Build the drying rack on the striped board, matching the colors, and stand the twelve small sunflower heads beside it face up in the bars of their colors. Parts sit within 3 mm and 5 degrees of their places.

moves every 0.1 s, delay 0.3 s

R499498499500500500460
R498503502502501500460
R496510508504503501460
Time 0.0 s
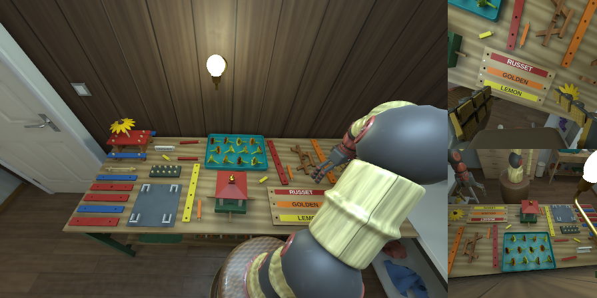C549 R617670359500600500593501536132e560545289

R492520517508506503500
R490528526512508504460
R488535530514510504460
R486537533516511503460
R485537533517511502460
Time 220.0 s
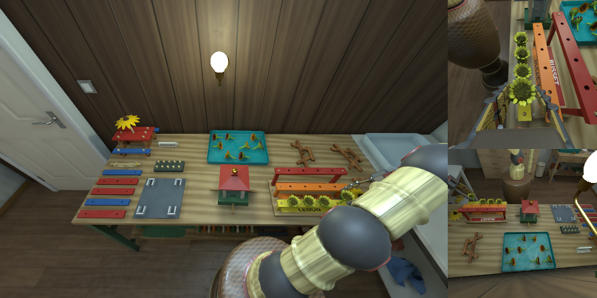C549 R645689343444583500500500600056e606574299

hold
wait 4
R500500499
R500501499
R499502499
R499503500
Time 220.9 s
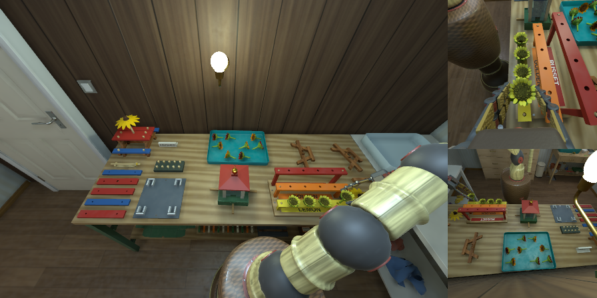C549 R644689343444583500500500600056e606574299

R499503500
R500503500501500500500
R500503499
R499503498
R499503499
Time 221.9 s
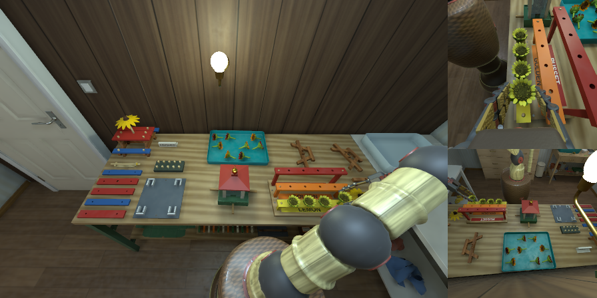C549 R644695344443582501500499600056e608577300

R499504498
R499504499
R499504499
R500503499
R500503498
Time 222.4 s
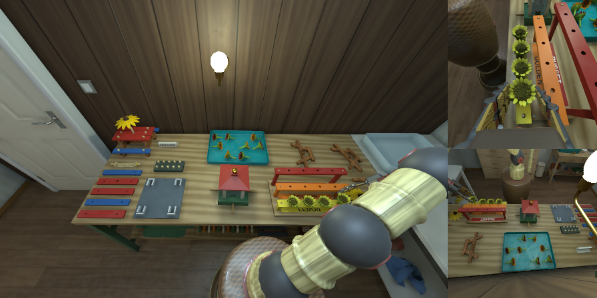C549 R644698344443582501500499600056e609578301

R499504498
R499504499
R499504499
R499504499
R499504499
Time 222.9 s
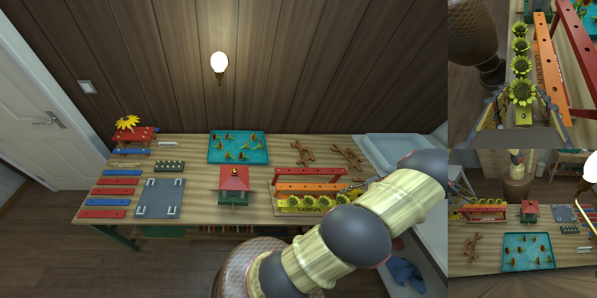C549 R644701344443582501500499600056e610580301

R500504499
R500504498
R499503498
R499500499
hold
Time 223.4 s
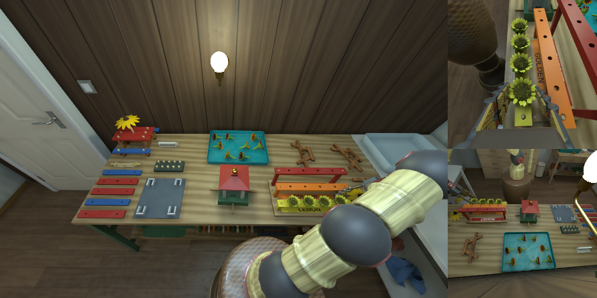C549 R644704343443582501500499600056e611582302

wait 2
R500498498500500500510
R500498498500500500509
hold
R499498499
hold
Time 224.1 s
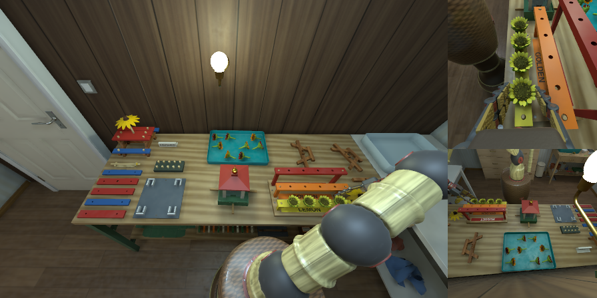C549 R644704343443582501500499600057e611582302

hold
R501495499
R505486499
R506475503500501498505
R502464511500502495500
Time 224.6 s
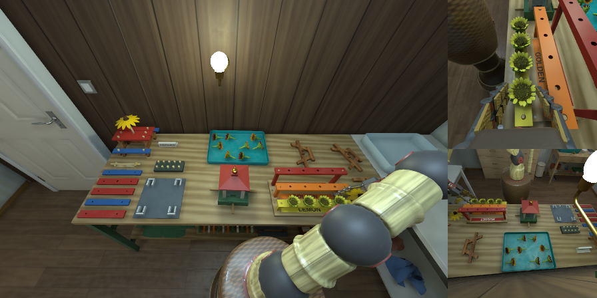C549 R645704343443582501500499600065e611582302

R492461521501503492500
R479466531501504489500
R470475537500505487500
R467480539500505486500
R468482539500505487500
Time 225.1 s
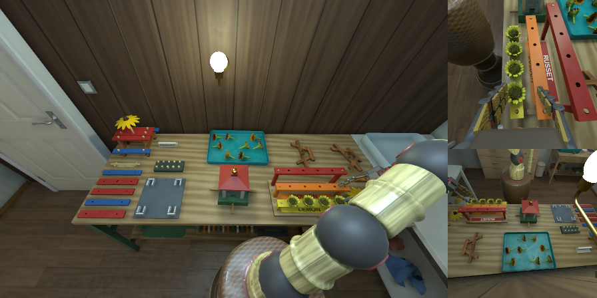C549 R642688353453588504505498600070e600569301

R468484540500504487500
R467488540500504487500
R466492540501503487500
R465495540501502487500
R465499541500501488500
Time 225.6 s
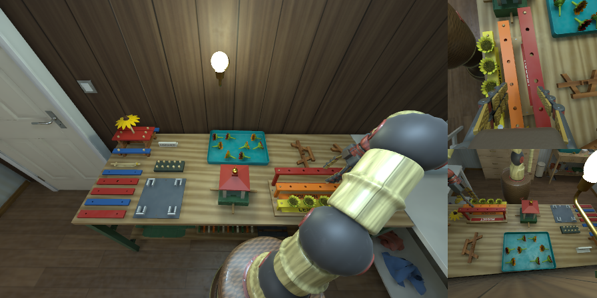C549 R625680374478597506513497599070e579557305

R466503541500501489500
R467508540501500489500
R466511539501499489500
R466512539501499490500
R466512539501498490500
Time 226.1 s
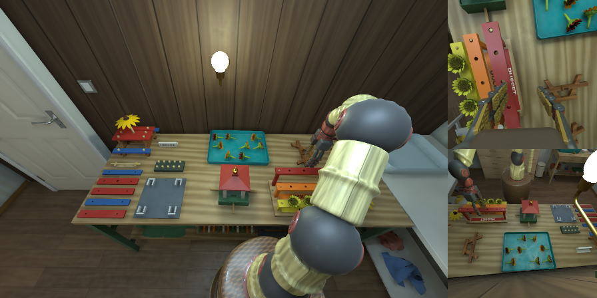C549 R607681397501600506514494599070e565557313

R466513539501496490500
R466512540502494491500
R466512540503492492500
R467512540503491493500
R467512539503492492500
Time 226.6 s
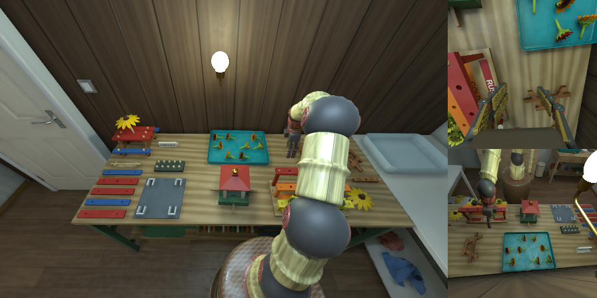C549 R589689418519598507506492599070e554564327

R467512540503494492500
R467513540503496491500
R467513540502497491500
R467513539502497491500
R467512540502497491500
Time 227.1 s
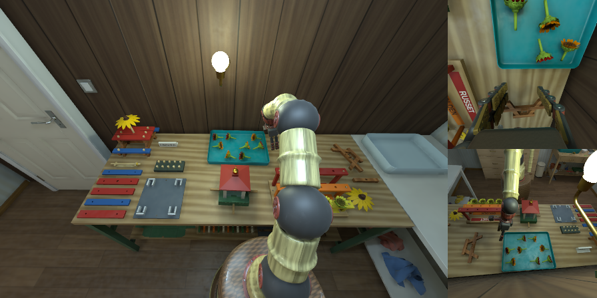C549 R571697441533594514493488599070e543576341

R467512539503497490500
R467512539503498490500
R469512538502498491500
R475513534502498492500
R484514527502498493500
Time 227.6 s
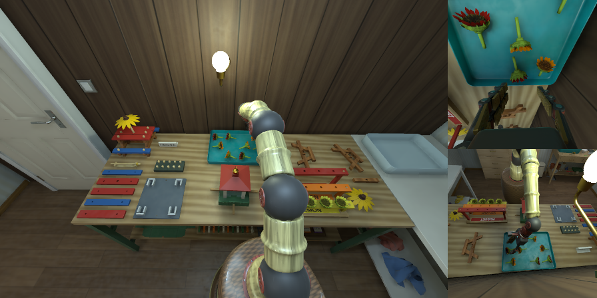C549 R554705462548586518486487598070e529597355

R492513518502499495500
R500510510
R503507504
R504503501501499500500
R502501500
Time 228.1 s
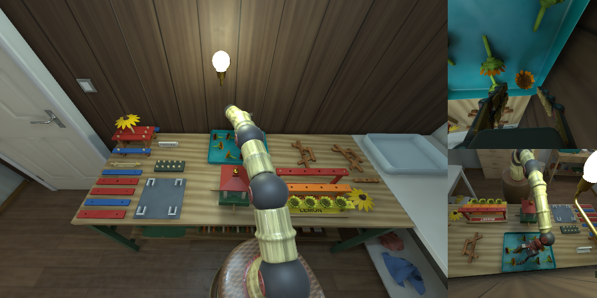C549 R546712475556580520483488598070e523618363

hold
hold
hold
hold
hold
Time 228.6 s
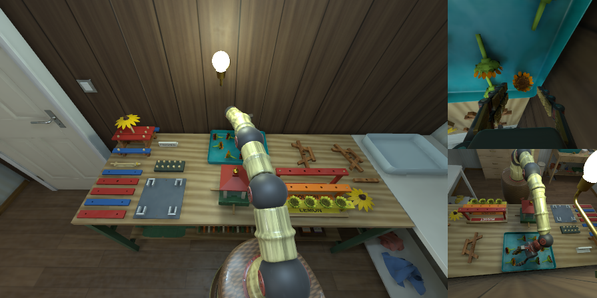C549 R547714477556580521482487597070e523620364

hold
R500497497
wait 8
R505505500500500500497
R510513502
R513519504
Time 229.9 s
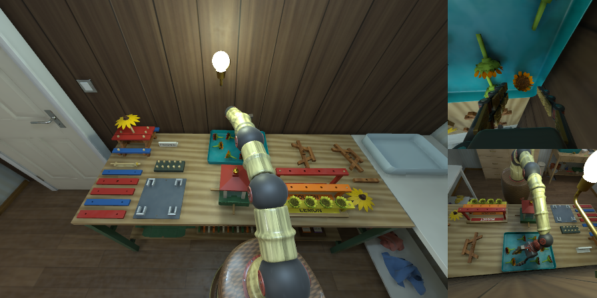C549 R547714476556580521482487597070e523619364

R513519504
R511515502
R507509501
R503502500
R501500498
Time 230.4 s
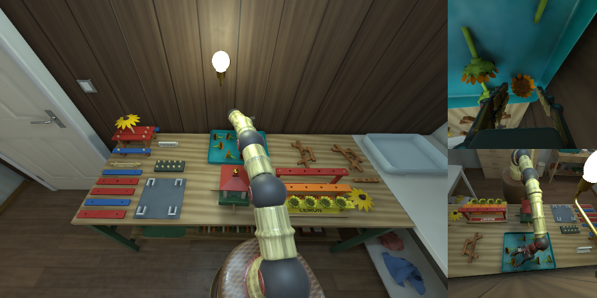C549 R552723478556580520482488598067e526628366

hold
hold
R500498498500499500486
hold
R500498498
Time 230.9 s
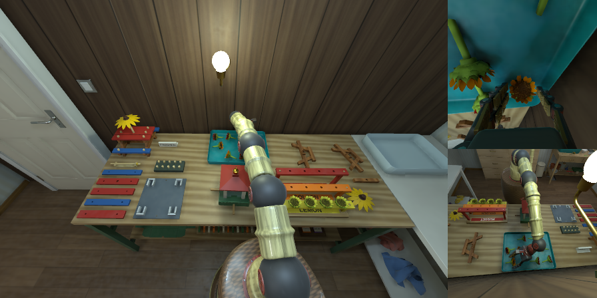C549 R554725479556580521482487598067e526630367

hold
hold
hold
hold
hold
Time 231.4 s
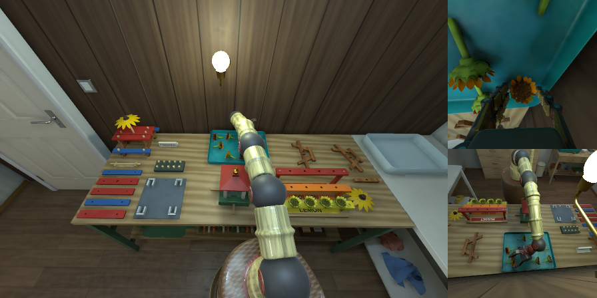C549 R554725479556580521481487597057e526630367

R500497498500500500496
hold
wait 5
R495490496
R491481493
R488467485501499502500
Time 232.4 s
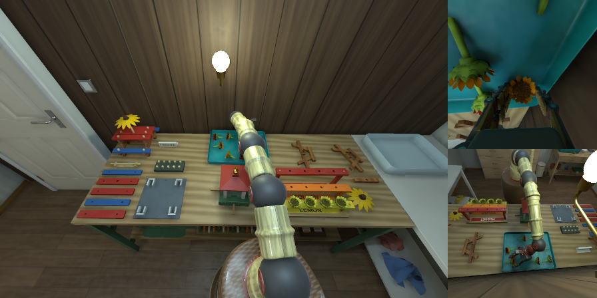C549 R554725479556580521481487597056e527630367

R490461476500498505500
R498463469499497508500
R507473465498497510500
R513478461497496512500
R515477458497495513500
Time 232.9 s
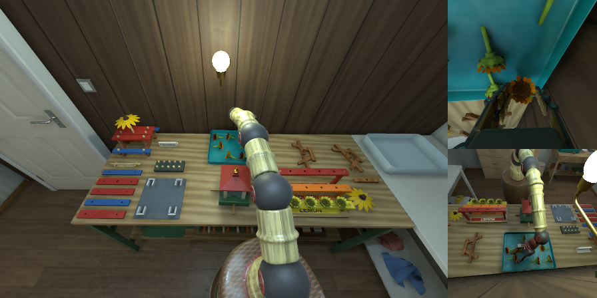C549 R550710471550583524479485597056e527606359

R516475455497496514500
R516474453496496514500
R516474453496497514500
R516475453496498514500
R517475454496500514500
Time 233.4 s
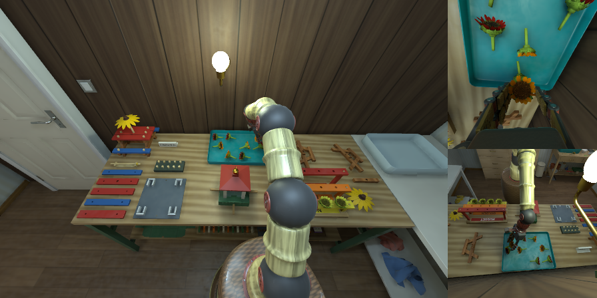C549 R557698449527593524475483595056e538578342

R517475454497503514500
R516475454497505515500
R516475453497506516500
R517476453497506516500
R517477453497505516500
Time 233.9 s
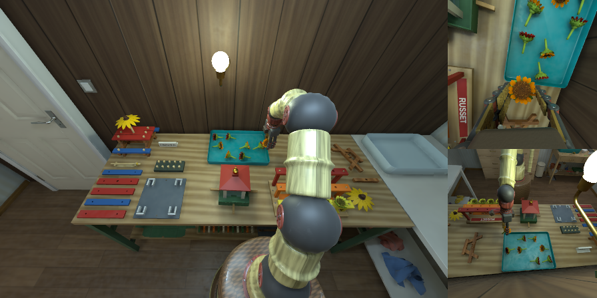C549 R566686425503598519481482596056e549560324

R516478453498505517500
R516478452498505518500
R517480451498505518500
R517482452499503517500
R517486451499501516500
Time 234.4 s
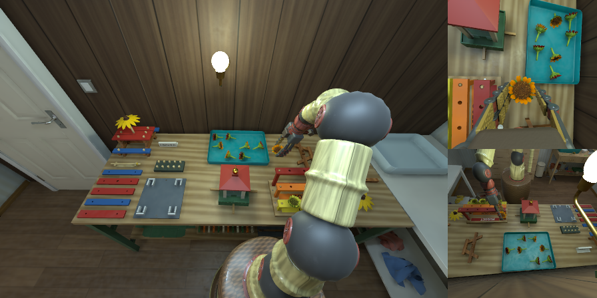C549 R575674401475595517497481598056e557551307

R517492450499498515500
R516501451499495513500
R515510453499491510500
R512515461499490507500
R508517472499491504500
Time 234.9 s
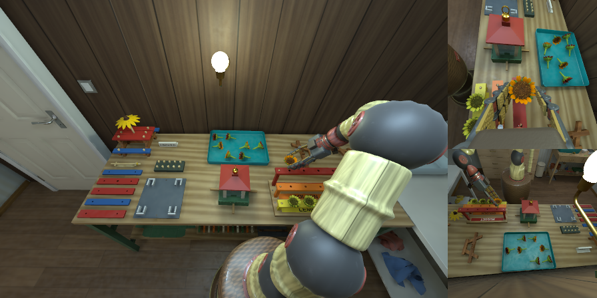C549 R584669375450585516502483598056e566549297

R504516482499493501500
R502514490499496500500
R501509495500498500500
R501504498
R500501499
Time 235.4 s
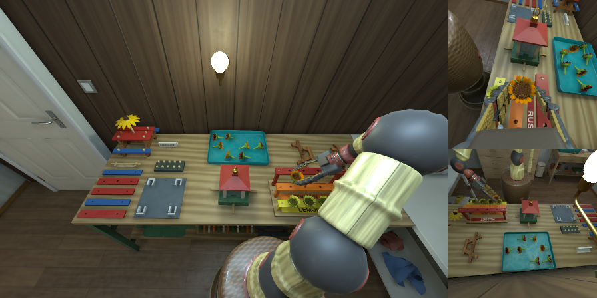C549 R588679362442581507490484598056e573553298

hold
hold
hold
hold
hold
hold
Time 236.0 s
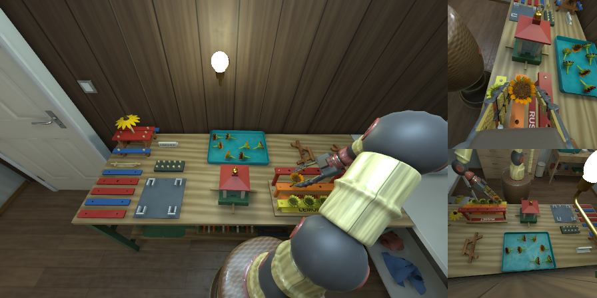C549 R588680362442581507489484598056e574554299

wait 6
R499499499
R499501500
R499503500
R499503499500500501500
R498502499
R498502499
R498503499
R499504499
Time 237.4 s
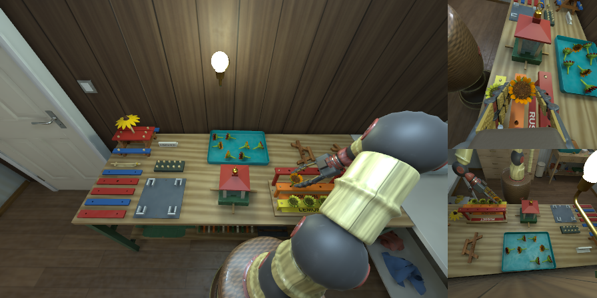C549 R588682362441581507490484598056e575555300

R500504499
R500504499
R499504498
R499504498
R499504498
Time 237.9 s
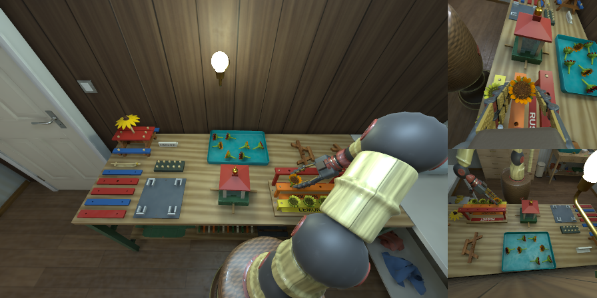C549 R587685363441581507490484598056e576557301

R500504499
R500504499
R499504499
R499503499
R499503498
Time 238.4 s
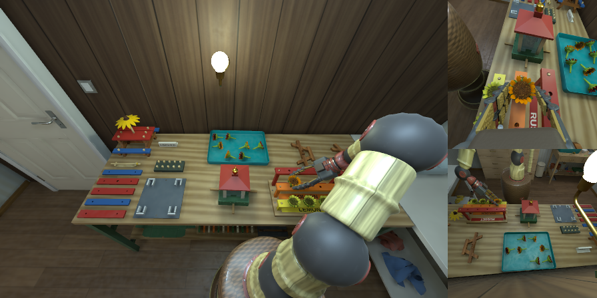C549 R587688362441581507490484598056e577558302

R500504498
R500504499
R500504499
R499504499
R499504499
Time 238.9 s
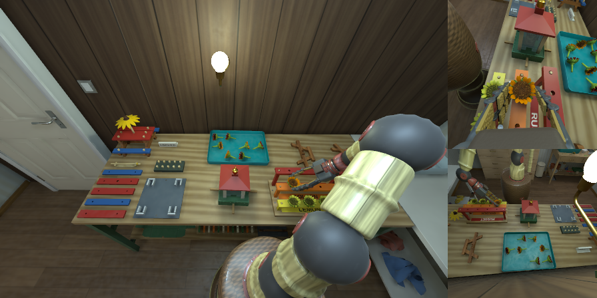C549 R587691362441581507490484598056e578560304

R499504498
R499504498
R499504499
R500503499
hold
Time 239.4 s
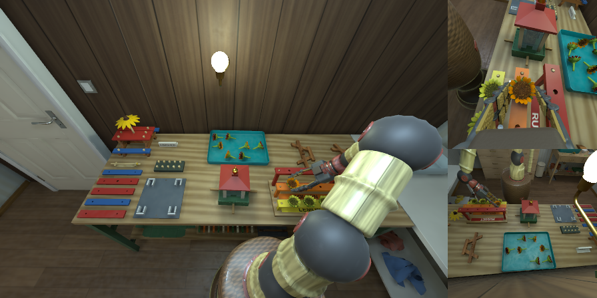C549 R587694362441581507490484598056e579561305

R499498499
R499498499
hold
hold
hold
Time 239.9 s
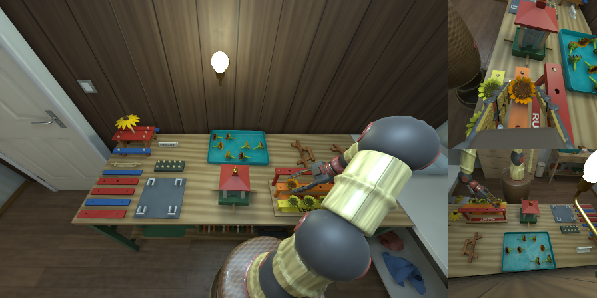C549 R587695362441581507490484598056e579561305

hold
R500498499500500500510
R500499499500500500508
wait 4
R500496498
R504489498
R507480498500500500506
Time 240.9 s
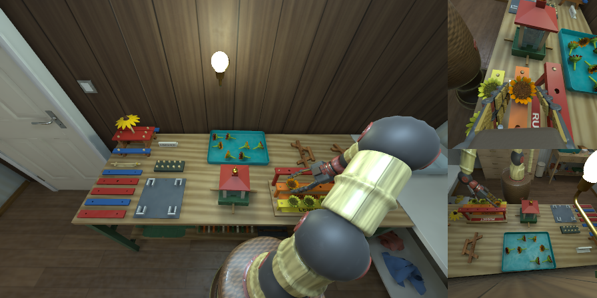C549 R587695363441581507490484598064e579562305

R507468501500500498500
R502460506500500496500
R485464517500501492500
R470476527500502488500
R462488534500503486500
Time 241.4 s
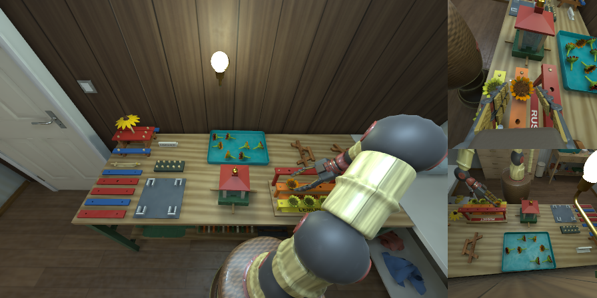C549 R590685363443582507490484598065e575556301

R461496536500505485500
R463503535500506485500
R464506536501507485500
R463510536501508486500
R463512535500508486500
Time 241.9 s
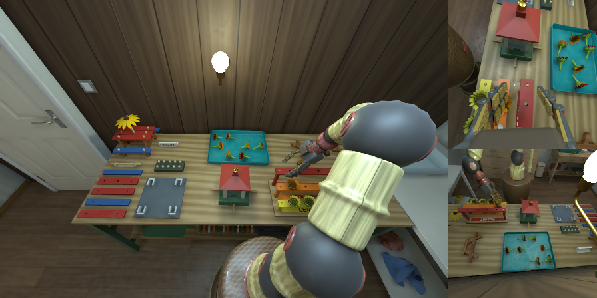C549 R574677380465593509492487599070e557549300

R463513535499507486500
R462513535499507485500
R461513534498507485500
R461513533498506486500
R460514530497505487500
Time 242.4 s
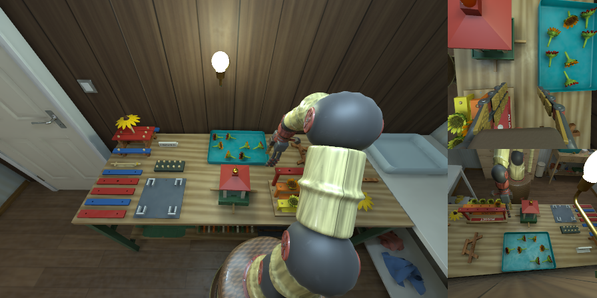C549 R552685401496599510502490599070e544552311

R459515528497505487500
R458515526497505487500
R457516525497504488500
R457516525497504488500
R457516525497505488500
